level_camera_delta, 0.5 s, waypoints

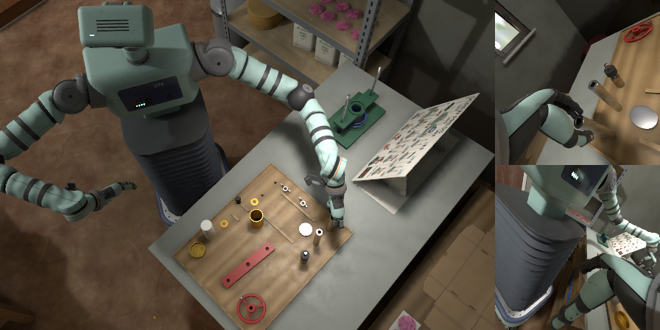R -503 1269 545, -8 96 26, 86 -7 51, 81, tips 13 -10 103, 18 89 104, 3 90 105. L 204 1316 461, 0 100 0, -24 0 97, 32, tips 13 -17 104, 18 -61 106, 4 -62 105. Base. Camera 1447, -5 89 45, 100 6 0

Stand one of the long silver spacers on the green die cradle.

L500500500500500500489t500494500i500506500m500506500 B500500500
